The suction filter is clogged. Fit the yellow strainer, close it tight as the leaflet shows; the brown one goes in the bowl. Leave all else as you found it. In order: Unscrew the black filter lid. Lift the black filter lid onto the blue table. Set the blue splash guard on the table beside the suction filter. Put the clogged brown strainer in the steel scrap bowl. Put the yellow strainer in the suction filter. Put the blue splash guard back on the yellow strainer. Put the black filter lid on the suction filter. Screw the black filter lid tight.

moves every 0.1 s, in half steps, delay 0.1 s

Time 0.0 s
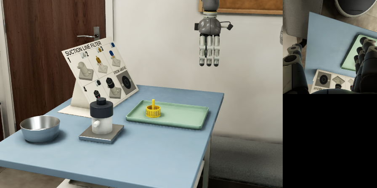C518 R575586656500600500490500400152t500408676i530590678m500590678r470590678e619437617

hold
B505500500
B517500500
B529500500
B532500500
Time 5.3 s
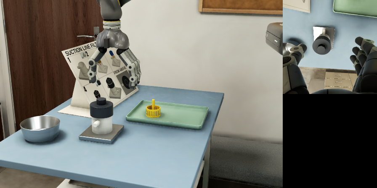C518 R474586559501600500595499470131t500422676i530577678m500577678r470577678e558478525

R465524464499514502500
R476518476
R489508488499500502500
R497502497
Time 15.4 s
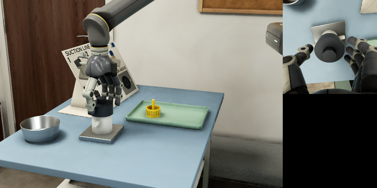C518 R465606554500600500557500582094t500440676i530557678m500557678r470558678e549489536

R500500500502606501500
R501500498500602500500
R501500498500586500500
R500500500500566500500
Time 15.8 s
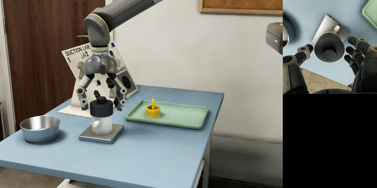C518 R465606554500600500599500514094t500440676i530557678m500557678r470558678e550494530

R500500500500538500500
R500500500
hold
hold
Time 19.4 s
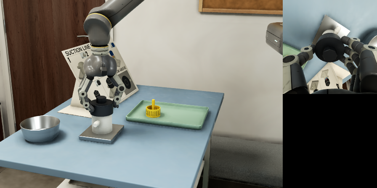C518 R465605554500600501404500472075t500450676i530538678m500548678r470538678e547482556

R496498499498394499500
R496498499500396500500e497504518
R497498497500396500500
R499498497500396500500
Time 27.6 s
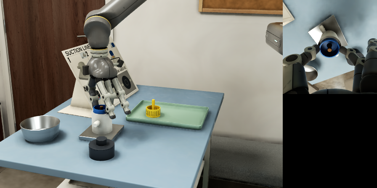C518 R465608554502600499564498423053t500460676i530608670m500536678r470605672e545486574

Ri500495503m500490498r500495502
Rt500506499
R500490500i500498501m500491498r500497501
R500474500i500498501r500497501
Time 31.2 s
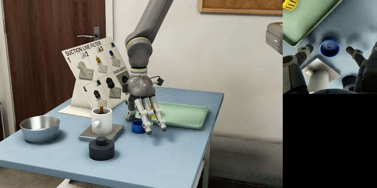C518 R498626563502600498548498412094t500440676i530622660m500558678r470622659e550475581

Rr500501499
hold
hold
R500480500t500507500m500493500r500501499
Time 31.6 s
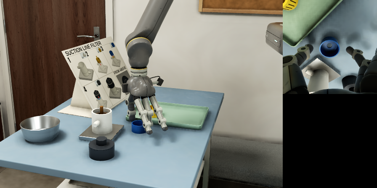C518 R498626563502600498548498412094t500440676i530624657m500558678r470624657e550475581

R500458500t500512500m500488500
R502432492499502502500m500488500
R501412482499508504500t500509500m500488500
R498400466496516507500t500511500m500488500
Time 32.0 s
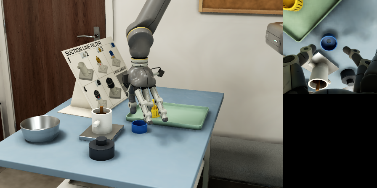C518 R499615562500600498547498411073t500450676i530624657m500547678r470625657e553468581

R495396455494524513500t500511500m500488500
R489400453495532517500t500512500m500488500
R479406452494536519500t500512500m500488500
R469412457494538521500t500512500m500488500
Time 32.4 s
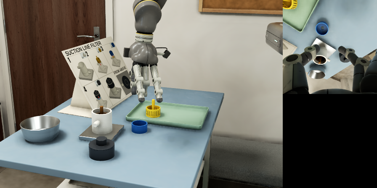C518 R497592552488599495527498404047t500462676i530624657m500533678r470625657e564451576

R461416463495540524500t500513500m500495500
R453422469499542525500t500506500m500495500
R445428475501544525500t500506500m500497500
R434436484503544524500t500503499i500499501m500494499r500499501
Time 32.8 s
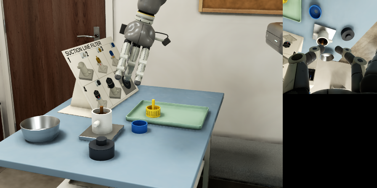C518 R487574544469595499496497400027t500473676i530625657m500524678r470625657e575439564

R426450494505542525500t500501500i500501500m500499500r500500501
R427476507507538523500t500501500
R434506517509534519500m500501500
R448544526509534518500
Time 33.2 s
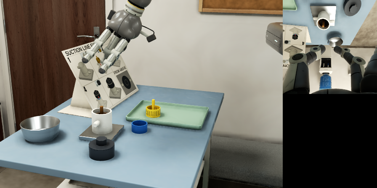C518 R471566544455588513465496406023t500475676i530625657m500522678r470625657e577440547

R463576531511534520500
R481594528513530519500r500501499
R495600524514528517500
R504598522510522514500
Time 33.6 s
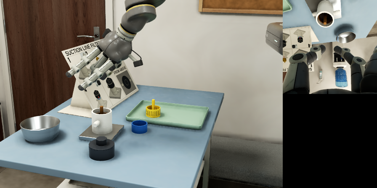C518 R464582550450581531443496418022t500476676i530624658m500522678r470624658e571456526

R509590518508512509500
R509568513505506504500r500502498
R508548507504502501500
R505526504
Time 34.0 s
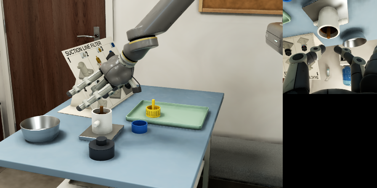C518 R465599553449577539436496424022t500476676i530624658m500522678r470623659e569475510

R503510503
R501502503
hold
R500502500t500504500m500497500r500502498
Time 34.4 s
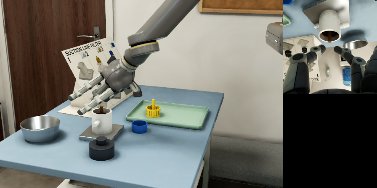C518 R466601553449577539436497423022t500476676i530624658m500522678r470623659e569478508

R503514499t500505500m500495500
R507528498t500505500
R504532499t500505500m500495500
R503528499t500505500m500495500
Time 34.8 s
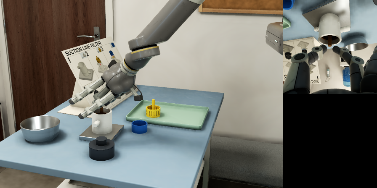C518 R467605553449577539436497423013t500480676i530624658m500517678r470622659e568481507

R500516500t500501500m500499500
Rt500504498i500499501m500494497r500501499
Rt500507497i500495504m500489495r500497502
Rt500508497i500491508m500488495r500493506
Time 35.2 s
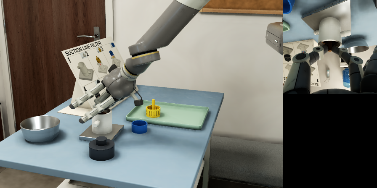C518 R467608553449577539436497423008t500483676i530624658m500514677r470621660e568484506

Rr500492506
Rt500508497i500492506r500494504
Ri500492506m500488496r500495503
Ri500492505r500494504
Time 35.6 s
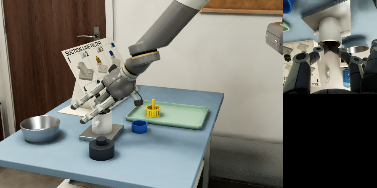C518 R467608553449577539436497423006t500484675i530613666m500514677r470611668e568484506

Ri500494504m500487495r500492505
Rt500508497
R500498500i500495503
R500482500
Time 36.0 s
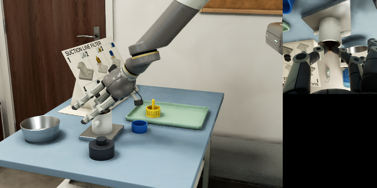C518 R467608553449577539436497423006t500484675i530607671m500514677r470603673e568484506

R502462501i500497502r500498501
R502448501
R500442500
R492450500i500500499r500498501
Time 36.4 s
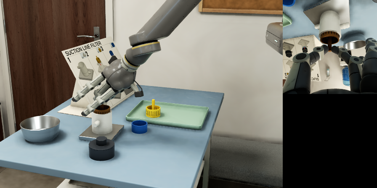C518 R467599553449577539436497423006t500484675i530603673m500514677r470601674e569478508

R482460499
R459458498i500500499r500498501
R432448496500498500500i500495502
R414446494500490500500i500493503
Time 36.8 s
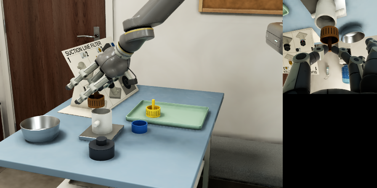C518 R460589552449576539436497423006t500484675i530602673m500514677r470600675e569471513

R401444495500480500500
R399454494497472501500
R399468494497464501500
R401490495497460501500
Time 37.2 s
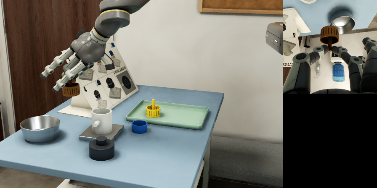C518 R438578550443577530450497414006t500484675i530596675m500514677r470599675e561470527

R403512495497460501500
R413544496497460501500
R430570497497462503500
R453582498497470503500
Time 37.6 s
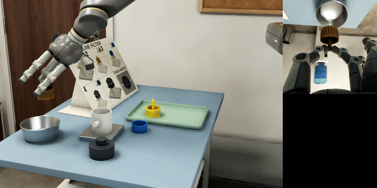C518 R418584548438577513477497403006t500484675i530596675m500514677r470599675e549480547

R471582497497480503500
R489568496497488503500
R497550495
R501526496
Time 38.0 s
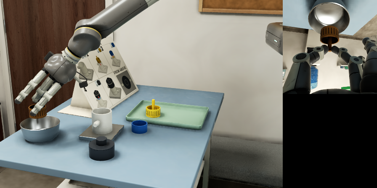C518 R412599548436577503489495401006t500484675i530596675m500514677r470599675e543498557

R503510499500498500500
hold
hold
R504512501
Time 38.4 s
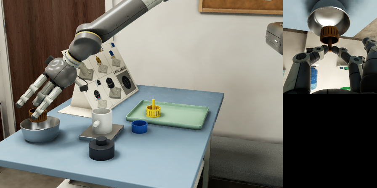C518 R412601548436577503490495401006t500484675i530596675m500514677r470599675e542500557

R508524502499500502500
R508540502
R504548501
R502552501
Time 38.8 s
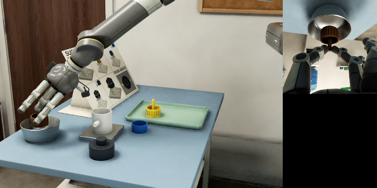C518 R414608548435576503490495401006t500484675i530596675m500514677r470599675e542503557

R500544500
R500532500
R500520500
R500510500
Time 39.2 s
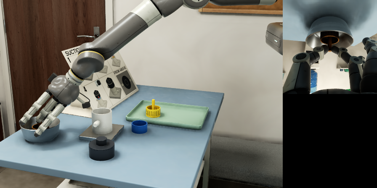C518 R414617548435576503490495401006t500484675i530596675m500514677r470599675e542511556

R502504501
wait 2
Rt500506498i500499501m500490496r500499500
R499500502t500502499i500499500m500497499
R499498502t500499500i500500499m500501500r500501500
R500494500t500498500i500501500m500502500r500501500
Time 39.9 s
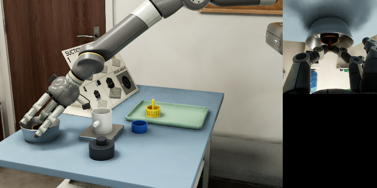C518 R414617548435576503490495401006t500484675i530595676m500514677r470598675e542513556

R500478500t500497500i500501500m500503500
R502458501t500496500m500504500
R507430504501498498500t500491500i500514493m500509500r500512493
R517412512499496496500i500517491r500514491
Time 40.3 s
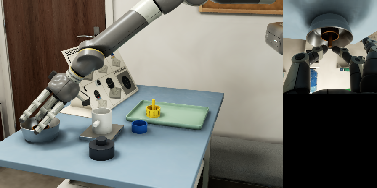C518 R414613548435576503490495401013t500481676i530596676m500517678r470599675e542508556

R540406525499494491500t500493500i500516490r500513491
R565412535500490487500i500513491r500510492
R583430544499484483500i500512491r500512490
R595452550498482479500i500509492r500510492
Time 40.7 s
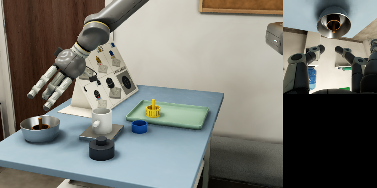C518 R422593553439579500495496400028t500473676i530615665m500525678r470614665e546483564

R599472553499480475500
R601488552500478473500i500503497
R601500552500476473500r500501499
R599508552501476471500
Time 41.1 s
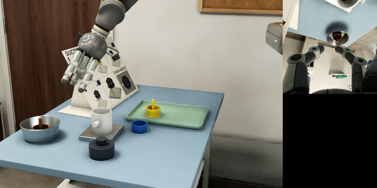C518 R444586565453588492509496400029t500472676i530623658m500525678r470624657e555467585

R599516552503476470500
R597524551505476470500
R598530549504476472500
R598532549506478473500
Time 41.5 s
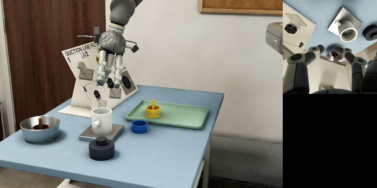C518 R466590577474596489526496404029t500472676i530625657m500525678r470625657e561463600

R597536551508480475500
R598540549507480477500
R599544552506484479500
R597544551505488483500
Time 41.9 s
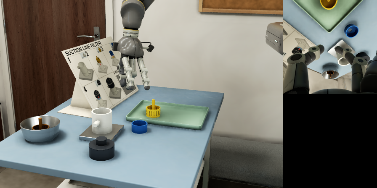C518 R488598588492599492541496409029t500472676i530625657m500525678r470625657e565462607

R589542544505490489500
R574538538504494493500
R552528527
R534518519
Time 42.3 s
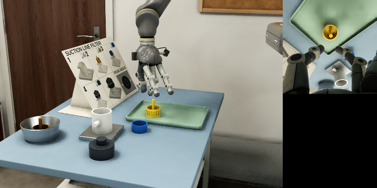C518 R508607598501600495548495412029t500472676i530625657m500525678r470625657e569461611

R518508510501500498500
hold
hold
hold
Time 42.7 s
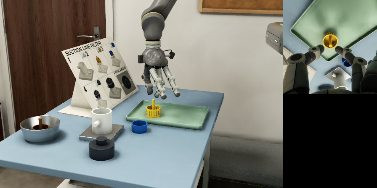C518 R512609601502600496548495412029t500472676i530625657m500525678r470625657e570461613

R500516494t500504500m500497500
R499530491m500496500
R498534493t500504500m500496500
R501526498t500504500m500496500
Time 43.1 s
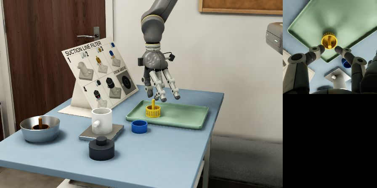C518 R512613600503600496548495412025t500474676i530625657m500523678r470625657e568464612

R502516501t500504500m500496500
Rt500504500m500496500
Rt500504500m500496500
Rt500504500m500496500
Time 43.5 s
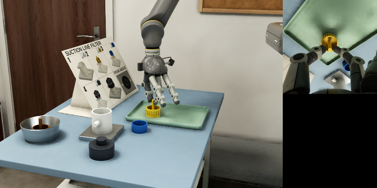C518 R512616600503600496548495412016t500479676i530625657m500518678r470625657e566466612

Rt500504500m500496500
Rt500504500m500496500
Rt500502499i500499501m500496498r500499501
Rt500505498i500494505m500491496r500494505
Rt500508497i500493506m500486494r500493506
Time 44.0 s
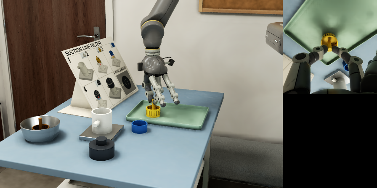C518 R512616600503600496548495412009t500483676i530625657m500515678r470625657e566466612

Rt500508497i500492506m500487495r500492506
R500498500t500509497i500492506m500487495r500492506
R499488497i500492506r500492506
R493474496i500492505r500492505
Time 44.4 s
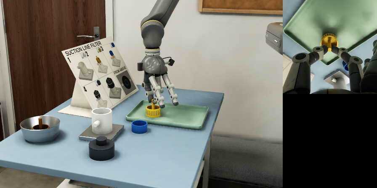C518 R512616600503600496548495412007t500483675i530616664m500513677r470616664e566466612

R476464484i500492505r500492505
R456458472501500498500i500492505r500492505
R435446459501498496500i500492505r500492505
R422436449502500492500i500492504r500492504
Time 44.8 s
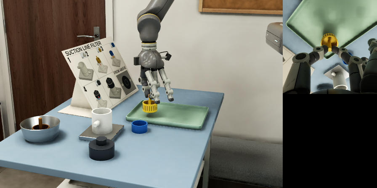C518 R507609596503600496548495412006t500484675i530606670m500514677r470606670e566463610

R416434440505500491500i500492504r500492504
R413438435505500491500
R411446429505500491500
R412456425505498491500
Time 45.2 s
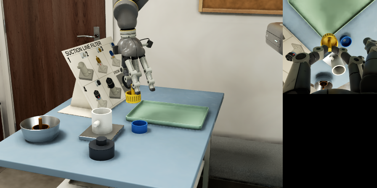C518 R489595584509600499548495412006t500484675i530597675m500514677r470597675e560465598

R416474420504498493500
R423490416504500495500
R436506422
R450518432502500501500
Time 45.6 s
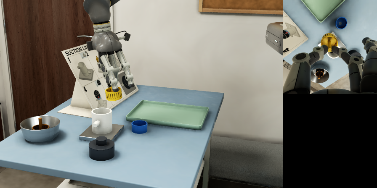C518 R471588565515599502548494412006t500484675i530596676m500514677r470596676e549478581

R465522451502500501500
R478518468
R490512484
hold
